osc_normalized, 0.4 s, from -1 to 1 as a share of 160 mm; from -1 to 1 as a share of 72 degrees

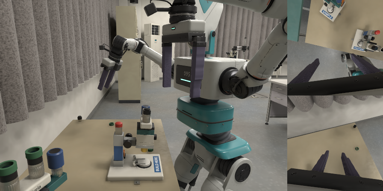R 483 -300 1072, 31 -30 -90, -73 -68 -2, 50. L 401 330 1178, 0 0 -100, 0 -100 0, 128. Base. Camera 694 785 1284, -37 -90 -24, -92 38 0

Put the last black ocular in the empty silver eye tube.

[0.181, -0.661, -0.163, -0.015, -0.015, 0.020, 0.22, 0.000, 0.000, 0.000, 0.000, 0.000, 0.000, -1.00, 0.000, 0.000, 0.000]
